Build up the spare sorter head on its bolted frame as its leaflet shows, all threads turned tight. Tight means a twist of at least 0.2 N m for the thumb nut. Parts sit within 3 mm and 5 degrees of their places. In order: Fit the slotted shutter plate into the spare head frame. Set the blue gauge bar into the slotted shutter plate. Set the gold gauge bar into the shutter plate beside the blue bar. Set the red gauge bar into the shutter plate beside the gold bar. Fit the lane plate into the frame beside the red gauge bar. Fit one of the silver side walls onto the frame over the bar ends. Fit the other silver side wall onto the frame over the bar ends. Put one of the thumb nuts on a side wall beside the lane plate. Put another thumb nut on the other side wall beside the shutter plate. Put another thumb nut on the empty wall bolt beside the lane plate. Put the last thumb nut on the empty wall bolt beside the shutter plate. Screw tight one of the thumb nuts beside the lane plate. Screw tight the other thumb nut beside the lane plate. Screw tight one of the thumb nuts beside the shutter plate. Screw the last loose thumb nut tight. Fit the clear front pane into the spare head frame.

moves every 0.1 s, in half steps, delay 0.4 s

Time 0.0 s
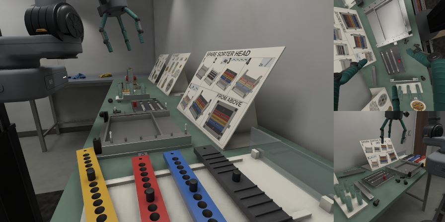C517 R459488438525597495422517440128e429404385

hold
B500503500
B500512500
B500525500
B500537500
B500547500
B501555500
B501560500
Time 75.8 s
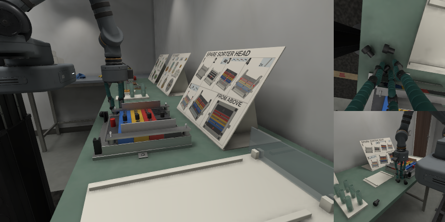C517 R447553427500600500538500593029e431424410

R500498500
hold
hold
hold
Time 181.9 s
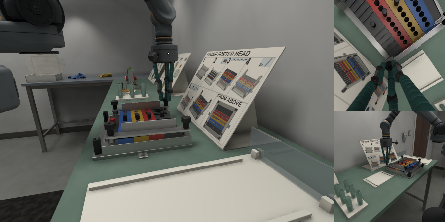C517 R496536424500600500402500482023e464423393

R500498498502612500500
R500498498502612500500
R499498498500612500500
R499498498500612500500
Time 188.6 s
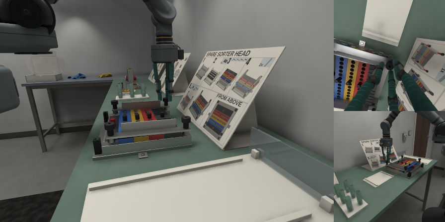C517 R496535424500600500529500596032e461424395

R497500495501598502500
R497500495500598502500
R497500497500598502500
R497500497500586502500
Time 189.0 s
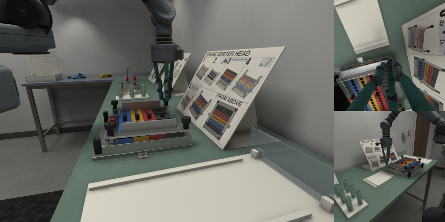C517 R497535425500600500581499559024e459425396

R499500498500566500500
R499500496500536500500
hold
hold
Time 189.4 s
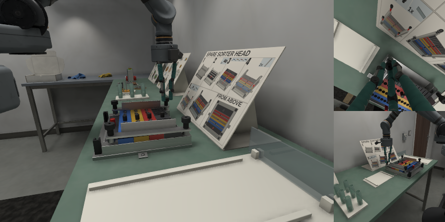C517 R497535425500600501600500501023e458426397

R499500496500522502500
R497500495500540502500
R498500493500532502500
hold
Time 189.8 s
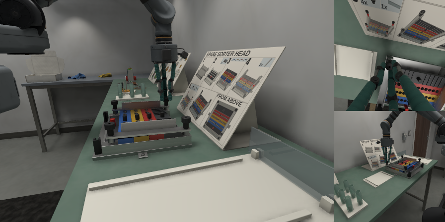C517 R497535425501600501593500463023e457426397

hold
R500498498500500500500
hold
hold
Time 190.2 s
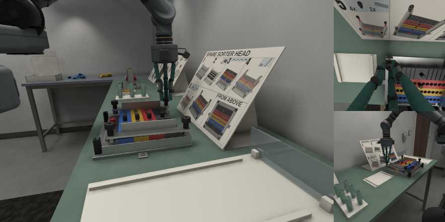C517 R497535425500600501585501447023e457426397

hold
R500500500500500500500
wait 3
R500500500500500500510
R500500500500500500506
hold
hold
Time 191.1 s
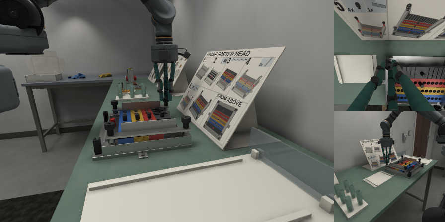C517 R497535425500600501584501445023e457427397

hold
hold
R499480498498486500505
R499462496498468500500
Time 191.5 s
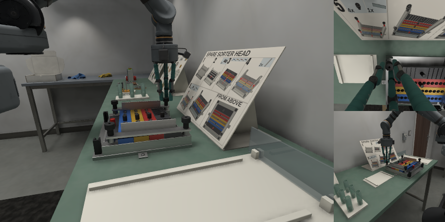C517 R497535425500600502584501445028e457427397

R501468496498444500500
R502488499500424500500
R505498503500416502500
R505498503498414501500
R503496503498414500500
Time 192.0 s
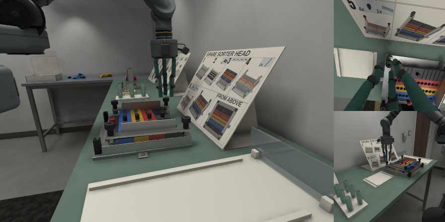C517 R497531425501600501590500455034e456424396

R504496501500416498500
R504496501500416500500
R504496501500414500500
R506496501500414500500
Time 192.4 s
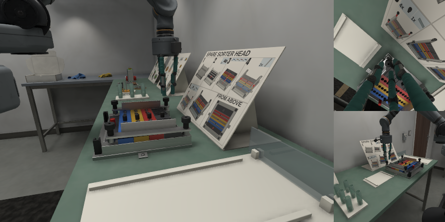C517 R497530425500600500599500514034e458423395

R504496501500416500500
R503496503500416500500
R503496503500414500500
R506496501498414500500
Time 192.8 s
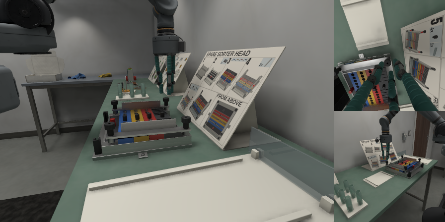C517 R498529425500600500564500577034e459422394

R506498501498416500500
R503498503500414500500
R504496501500414502500
R504496501500416500500
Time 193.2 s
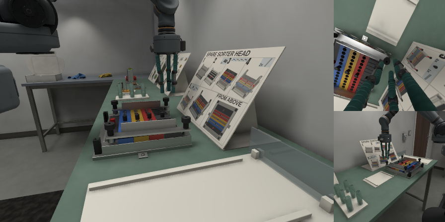C517 R499528425500600500513500599034e461422393

R504496501500416500500
R503496503500414500500
R503496503498414500500
R506498501498416500500
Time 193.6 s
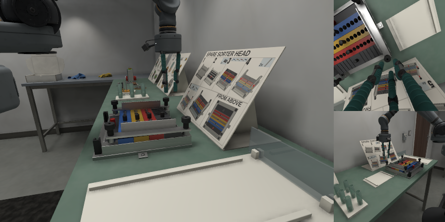C517 R500527426500600500444500583034e462422392

R506496501500416500500
R504496501500414502500
R504496501500414500500
R503498503500414500500
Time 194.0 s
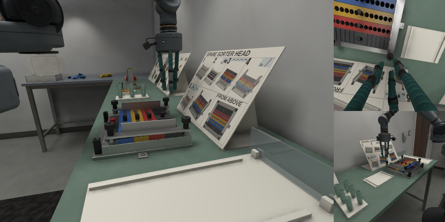C517 R501526426501600500405501532034e464422391

R503496503500416500500
R504496501498416500500
R504496501498414500500
R505496503500414500500
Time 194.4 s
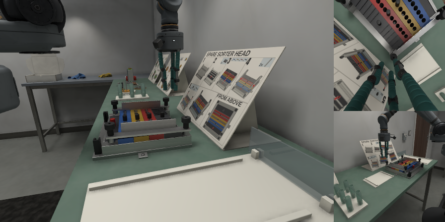C517 R502525426500600500405500468034e465422390

R506496501500420500500
R504498501500432500500
R502498500500450500500
R500500500500474500500
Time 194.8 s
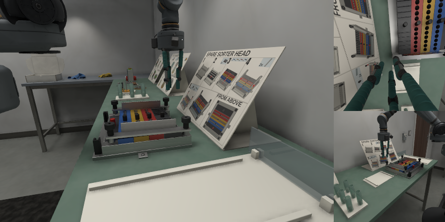C517 R503525427500600500437500422034e467423389

hold
R500500500
R500500500500500500500
hold
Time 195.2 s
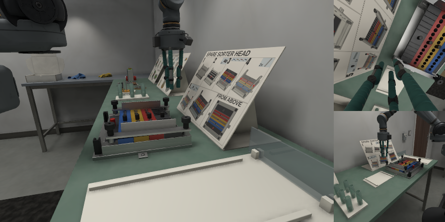C517 R503524427500600500485500401034e468423388

B500499501
B497494508
B492486520
B485475535
B479466549
B473459560
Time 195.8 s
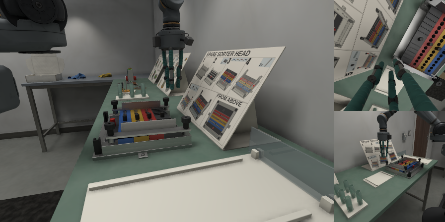C517 R503524427500600500487500401034e468423388

R500498498 B468456566
B464454570
B461455572
B459459570
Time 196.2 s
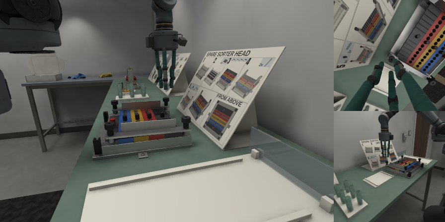C517 R495524427500600500496500400034e463423384

B461465564
B466472555
B472480543
B480487530
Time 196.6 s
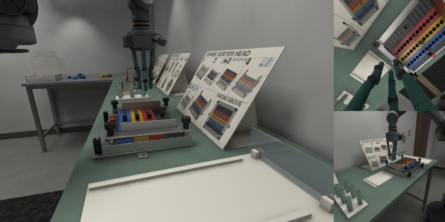C517 R473524422500600500517500401034e451423374

B490493515
hold
hold
hold
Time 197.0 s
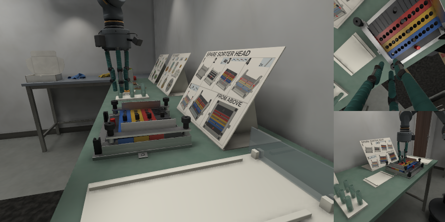C517 R455524414500600500532500405034e439423362

hold
hold
hold
hold
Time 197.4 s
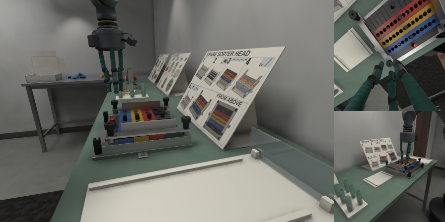C517 R450524412500600500536500407034e438423360

hold
R500502500
R496516501
R491530504500498500500
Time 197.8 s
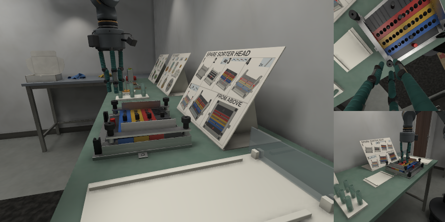C517 R450524412500600500536500407034e438423360

R487534503
R489526503
R494514501500500500500
R498504500
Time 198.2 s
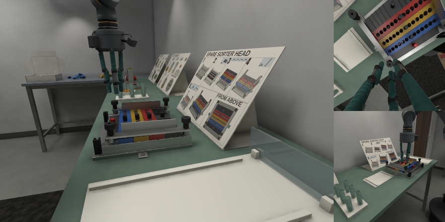C517 R450525412500600500536500407034e438424361

hold
hold
R500506500500500500497
R500512500500508500500
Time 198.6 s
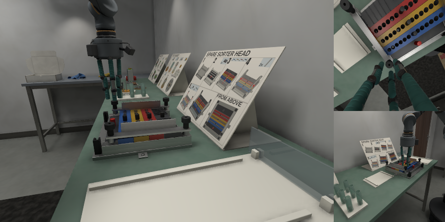C517 R447531412500600500537500407034e437426363

R500510500500548500481
R500506500500590500500
R500502500500610500500
R500500500502614500500
R500500500502616500500
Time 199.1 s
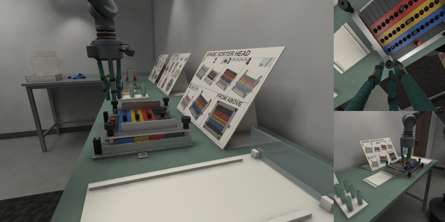C517 R447532412500600500535500406031e437427364

R500500500500616500500
R502500500500616502500
R502500499501616502500
R502500499502616500500
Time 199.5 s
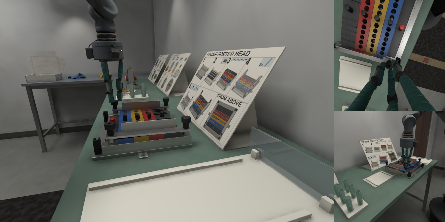C517 R447533412500600500471500404023e436426364

R502500499500616500500
R502500499500614500500
R502500499500614500500
R503500497500616500500
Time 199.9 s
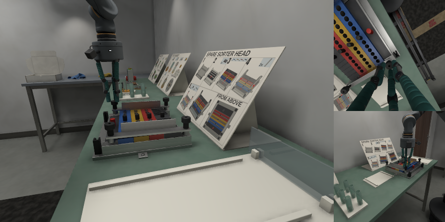C517 R447533413500600500405500470023e434426365

R503500497502616500500
R503498497502616500500
R501498496500616500500
R501498496500616500500
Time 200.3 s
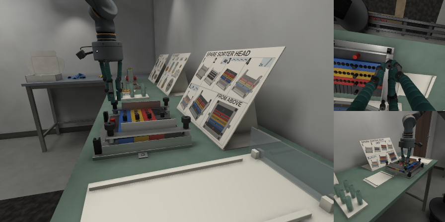C517 R447533413500600500415500553023e432426366

R501498496500616500500
R501498494500616502500
R501498494500616502500
R501498494500614500500
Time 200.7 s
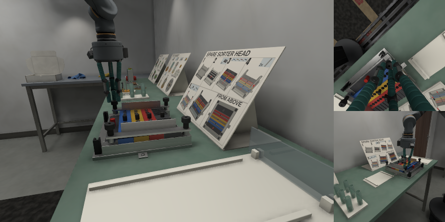C517 R447533413500600501486499599023e430426366

R501498494500614500500
R501498494500616500500
R499498496500616502500
R501498496500616502500
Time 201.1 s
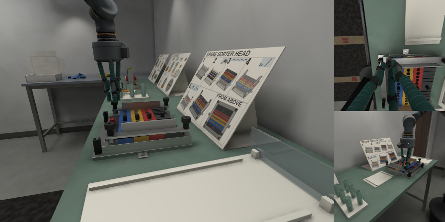C517 R447533413500600501567500574023e428427366

R501498496498600501510
R501494496498520500509
R500492498500436498500
R500494500500396500500
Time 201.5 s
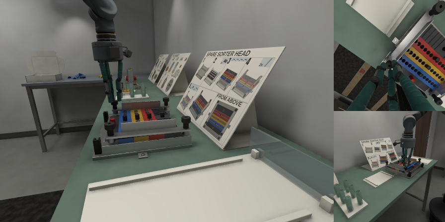C517 R447533413500600501600500497023e426429366

R500498502498388500500
R500500502498388500500
R500500500500388500500
R500500500500388500500
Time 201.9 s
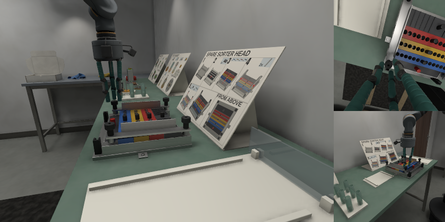C517 R447532412500600500596500471032e425429366

R500500500500388500500
R500500502500388500500
R500500500498388500500
R500500500498388500500
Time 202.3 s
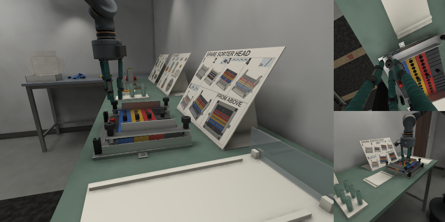C517 R447532413500600500586500551032e427427366

R500500500500388500500
R500500500500388500500
R500500500500390500500
R500500500498388500500
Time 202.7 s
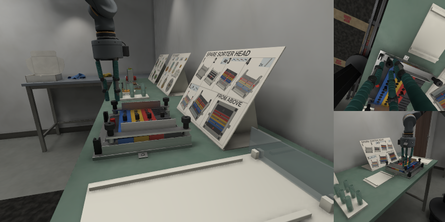C517 R447532412501600500508500600032e429426366

R500500500498388500500
R500500502500388500500
R500500500500388502500
R500500500498388500500
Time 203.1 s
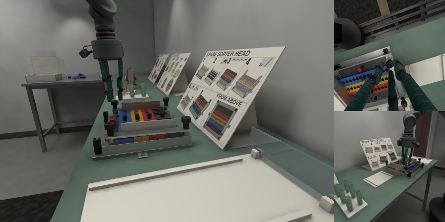C517 R447532412501600501431500572032e431425365

R500500500498388500500
R500500502500388500500
R502500500500390500500
R502500500500390500500
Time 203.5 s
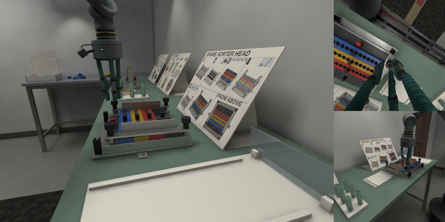C517 R447532412500600500400500496032e434425365

R500500500498388500500
R498500500498388500500
R500500500500388500500
R500502500500388500500
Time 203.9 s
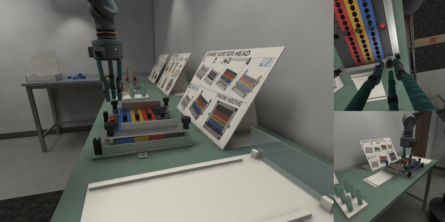C517 R447532413500600500429500430032e435426364

R500506500500396500500
R500504500500434500500
hold
R500500502
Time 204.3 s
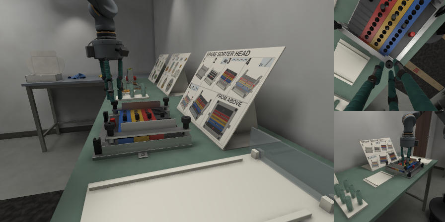C517 R447532412500600500516500401032e437427363

hold
R500500500500508500482
R500502500500546500500
R500504500500588500500
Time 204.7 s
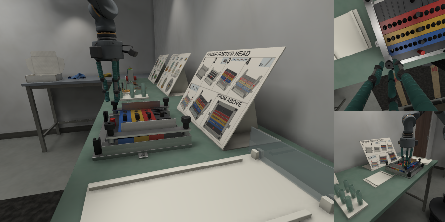C517 R447532412500600500562500421032e438427363

R500504500500606500500
R500502500500610500500
R500500500500610500500
R500500500500612500500
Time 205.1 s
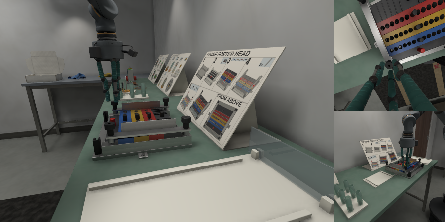C517 R447533412500600500549500413025e438427364

R500500500500610500500
R498500500502610500500
R500500500502610500500
R500500500500612500500
